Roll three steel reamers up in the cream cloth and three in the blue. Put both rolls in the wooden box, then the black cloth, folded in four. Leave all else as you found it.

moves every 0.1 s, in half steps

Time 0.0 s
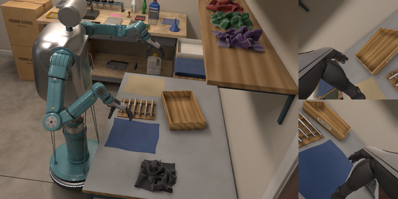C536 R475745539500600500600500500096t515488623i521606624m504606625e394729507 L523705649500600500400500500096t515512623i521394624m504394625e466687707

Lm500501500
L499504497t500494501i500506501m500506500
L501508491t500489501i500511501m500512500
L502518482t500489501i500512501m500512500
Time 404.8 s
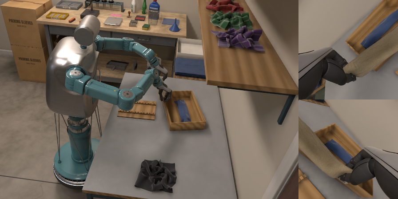C536 R544758602496600499600504508001t515534625i521550626m502550626e484713538 L542757656497600500400497497001t515466625i522448626m502450625e476716718

R544498440 L536498442500496500500e535494439
R544498445500496500500 L535498444500496500500e531492439
R543498446500496500500 L534498446498496499500e526494439
R538498450500496500500 L529498450498496499500e521496443
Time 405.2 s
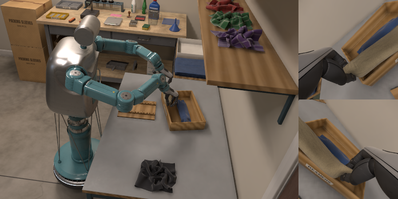C536 R552758591496600499599504511001t515534625i521550626m502550626e482712533 L548757645496600500400496494001t515466625i522448626m502450625e483715704

R534498453502496501500 L528498454e519496443
R532498459 L525498459500498500500e515494448
R529498464500498500500 L522498464499498502500
R524500473499496502500 L520500472499498502500
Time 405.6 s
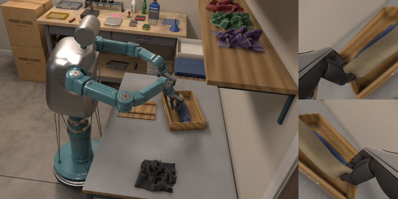C536 R559758582495600499599505513001t515534625i521550626m502550626e482711532 L554758636495600500400495492001t515466625i522448626m502450625e487714693

R521498478 L516500477500498500500
R517504484500498500500 L513504482500498500500
R515510488500498500500 L511510486
R514520490 L511520490499498502500
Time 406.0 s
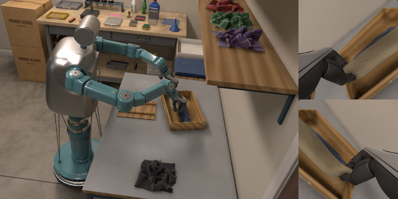C536 R564760578494600499599506515001t515534625i521550626m502550626e482712533 L557760632494600500401494491001t515466625i522448626m502450625e487714686

R511526490 L510526492
R507530493501500503500 L505528491
R505528496 L503528495
R501526498500498500500 L501528498
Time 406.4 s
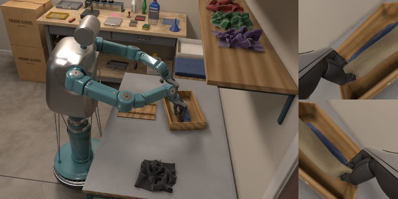C536 R565766577493600499599507515001t515534625i521550626m502550626e483714535 L559766631493600500401493490001t515466625i522448626m502450625e487716683

R500526500 L500526500
R500526500e501506503 L499526502
R500526500 L499526502
R500524500 L500524500
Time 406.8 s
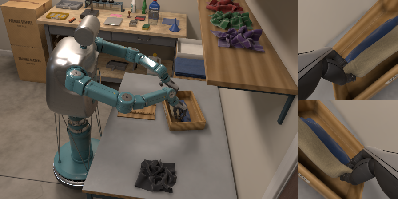C536 R565772577493600499599507516001t515534625i521550626m502550626e482716536 L559771631493600499401493490001t515466625i522448626m502450625e486719682

R498522499 L500522500
R498516499 L500516500
R500510500 L498510499
hold
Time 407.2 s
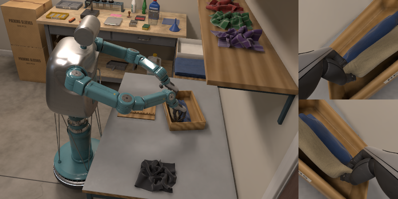C536 R565776577493600499599507516001t515534625i521550626m502550626e482718537 L559776631493600499401493490001t515466625i522448626m502450625e486721681

L499500502
L499498502499500502500
hold
hold
R498500499 L500500500
